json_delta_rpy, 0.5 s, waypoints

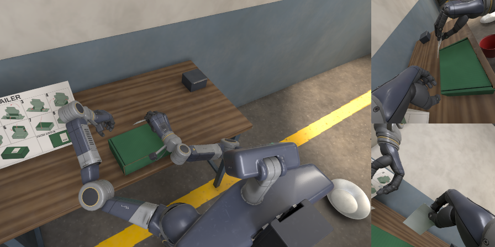R 583 85 208, 86 7 -50, 50 4 86, 0, tips 15 43 123, 20 52 125, 7 51 125, -12 45 119, -27 50 109. L 622 265 177, 0 0 -100, -43 90 0, 24, tips 15 -27 125, 21 -66 125, 4 -67 125, -13 -67 121, -28 -69 109. Base. Camera -127 405 1085, 53 -40 -75, -51 -86 9

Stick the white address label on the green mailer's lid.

{"right": {"position": {"x": -6.1, "y": 35.5, "z": -9.0}, "rotation": {"roll": -0.1, "pitch": 0.1, "yaw": 1.5}, "thumb": {"thumb_x": 2.0, "thumb_y": 27.1, "thumb_z": -13.4}, "index": {"index_x": -0.9, "index_y": -21.6, "index_z": -11.8}, "middle": {"middle_x": -2.1, "middle_y": -11.3, "middle_z": -6.3}, "little": {"little_x": 0.0, "little_y": 0.6, "little_z": 0.0}}, "left": {"position": {"x": 0.0, "y": -0.3, "z": 0.0}, "rotation": {"roll": 0.1, "pitch": 0.0, "yaw": 0.0}, "thumb": {"thumb_x": 0.3, "thumb_y": -0.5, "thumb_z": -0.3}, "index": {"index_x": 0.0, "index_y": -0.1, "index_z": 0.0}, "middle": {"middle_x": 0.0, "middle_y": -0.1, "middle_z": 0.0}, "ring": {"ring_x": 0.0, "ring_y": 0.1, "ring_z": -0.2}, "little": {"little_x": 0.1, "little_y": 0.2, "little_z": 0.0}}, "base": {"forward": 0.1, "left": -0.1, "turn_left": 0.0}}
